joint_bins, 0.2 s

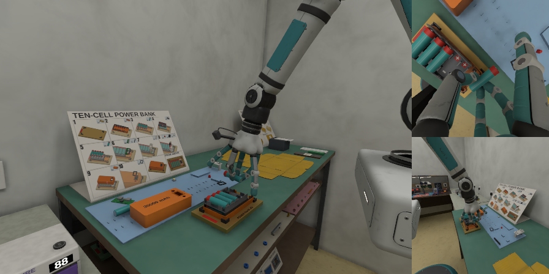R joints 10 13 136 14 20 82, 469 -52 80, 21 4 -98, -24 -97 -10, 15, tips 0 -17 147, 95 -31 143, 8 12 146, -9 13 146, -89 -29 145. Torso joints 647. Base. Camera 221 526 305, 53 -83 -16, -84 -54 3

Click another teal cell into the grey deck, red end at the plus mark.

112 118 145 152 116 121 1 128 128 128 128 128 128 128 128 128 128 128 128 128 128 128 128 128 128 128
